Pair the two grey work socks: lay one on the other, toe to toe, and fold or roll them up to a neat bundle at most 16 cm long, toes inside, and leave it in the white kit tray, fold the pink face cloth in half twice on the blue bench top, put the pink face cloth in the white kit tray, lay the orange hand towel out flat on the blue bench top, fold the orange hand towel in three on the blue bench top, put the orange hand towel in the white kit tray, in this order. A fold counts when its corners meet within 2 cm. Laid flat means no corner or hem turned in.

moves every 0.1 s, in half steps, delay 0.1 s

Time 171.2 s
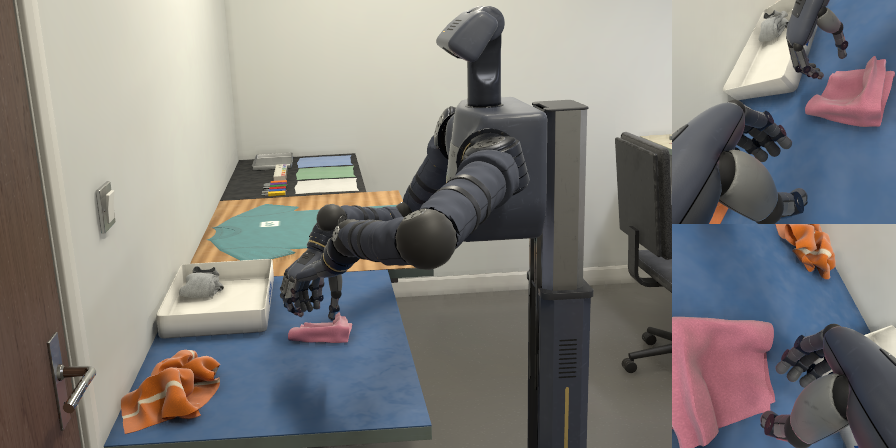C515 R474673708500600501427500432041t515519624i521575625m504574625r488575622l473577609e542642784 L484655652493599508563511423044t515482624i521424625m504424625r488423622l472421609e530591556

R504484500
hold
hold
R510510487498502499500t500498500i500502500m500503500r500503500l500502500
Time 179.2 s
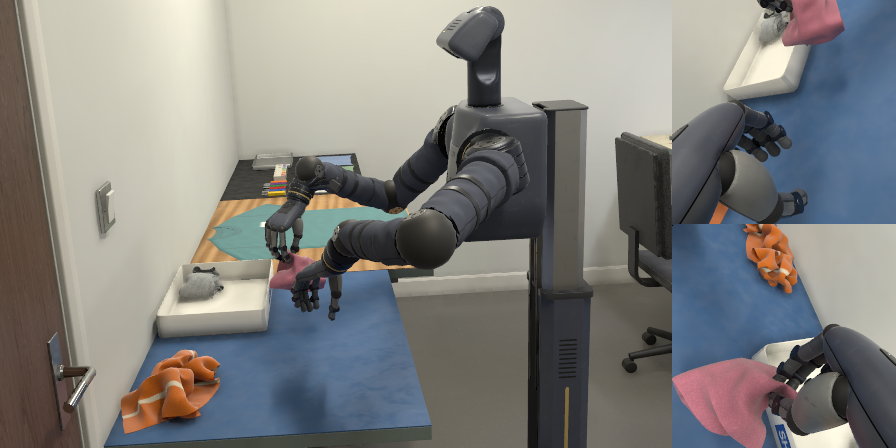C515 R464647723500600499432499427004t515538623i521557625m504557624r487554622l473554610e532630792 L484655652493599508563511423044t515482624i521424626m504424625r488423622l472421609e530591556

hold
R484500516 L483500497500496500500
R465502535499500502500 L464498495500488500500
R446502552 L447498492502482501500
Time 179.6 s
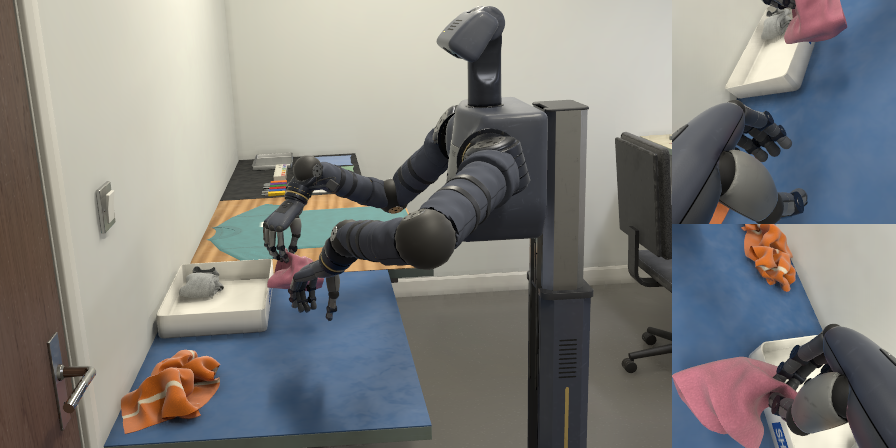C515 R460647727500600499432499427004t515538623i521557625m504557624r487554622l473554610e532629793 L480655651493599508567511426044t515482624i521424626m504424625r488423622l472421609e529591557

R435502564499502502500 L436498490502478501500
R431502571498502503500 L430498489501476503500
R428502571498502503500 L428498488501476503500
R428502571 L428496488501474503500
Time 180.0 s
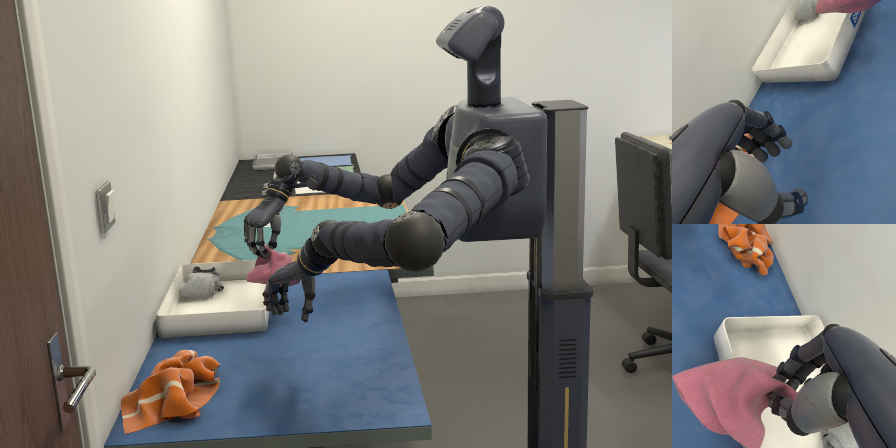C515 R445648742498600497431497428004t515538623i521557625m504557624r487554622l473554610e529625793 L465654649490599508578512439044t515482624i521424626m504424625r488423622l472421609e524593560

R430504572500502504500 L425496489501474503500e474506520
R435508575500504504500 L424498488501474503500e470502524
R441512577498504503500 L421496488502474504500e471506525
R448518576 L421496488502472504500e469506528
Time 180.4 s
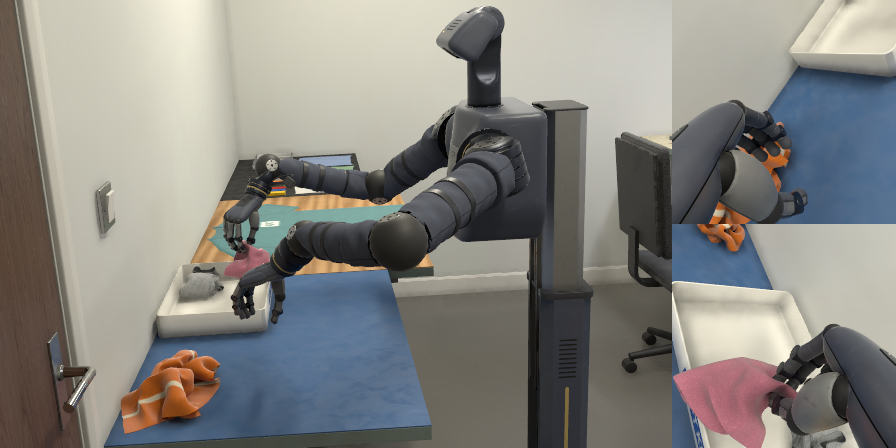C515 R430650758496600496430495429004t515538623i521557625m504557624r487554622l473554610e522621791 L448654646487599506589514456044t515482624i521424625m504424625r488423622l472421609e518594565

R456522576499504502500 L421496488501472503500e467506532
R464530574 L424498488501474503500
R470536568501504503500 L428496488500474504500
R483546548 L443496490498478503500
